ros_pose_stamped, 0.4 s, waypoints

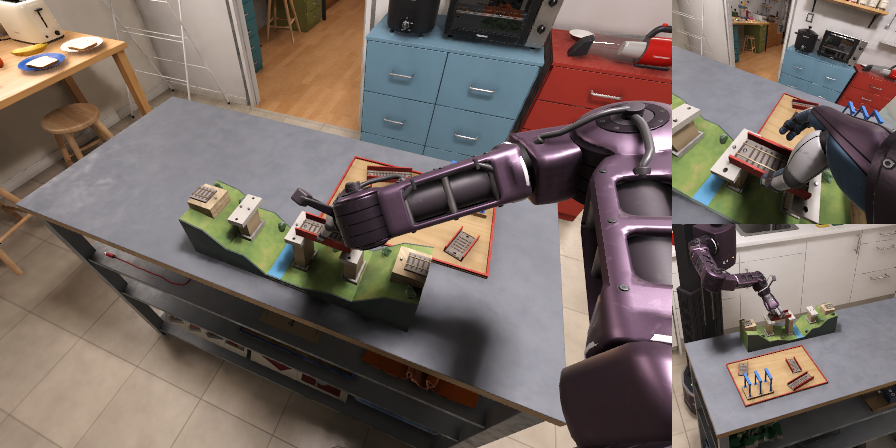R 503 -89 162, 26 37 -89, 81 -58 0, 56, tips 13 5 104, 20 74 105, 5 74 105, -9 34 54, -18 32 49. Base. Head -12 49. Camera 127 -18 603, 64 -14 -76, -21 -98 0
pose: {position: {x: 0.5027, y: -0.0892, z: 0.1621}, orientation: {x: -0.866, y: -0.443, z: -0.206, w: 0.107}}
gripper: {position: 0.0563}
thumb: {thumb_x: 0.0130, thumb_y: 0.0048, thumb_z: 0.1044}
index: {index_x: 0.0204, index_y: 0.0736, index_z: 0.1053}
middle: {middle_x: 0.0052, middle_y: 0.0737, middle_z: 0.1054}
ring: {ring_x: -0.0086, ring_y: 0.0339, ring_z: 0.0545}
little: {little_x: -0.0181, little_y: 0.0323, little_z: 0.0490}
base: {forward: 0.0000, left: 0.0000, turn_left: 0.000}
head: {pan: -0.215, tilt: 0.860}

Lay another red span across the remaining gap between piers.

pose: {position: {x: 0.5959, y: -0.2090, z: 0.1880}, orientation: {x: -0.881, y: -0.424, z: -0.131, w: 0.163}}
gripper: {position: 0.0567}
thumb: {thumb_x: 0.0131, thumb_y: 0.0045, thumb_z: 0.1044}
index: {index_x: 0.0204, index_y: 0.0735, index_z: 0.1053}
middle: {middle_x: 0.0055, middle_y: 0.0733, middle_z: 0.1055}
ring: {ring_x: -0.0086, ring_y: 0.0340, ring_z: 0.0549}
little: {little_x: -0.0181, little_y: 0.0332, little_z: 0.0503}
base: {forward: 0.0000, left: 0.0001, turn_left: 0.000}
head: {pan: -0.216, tilt: 0.861}
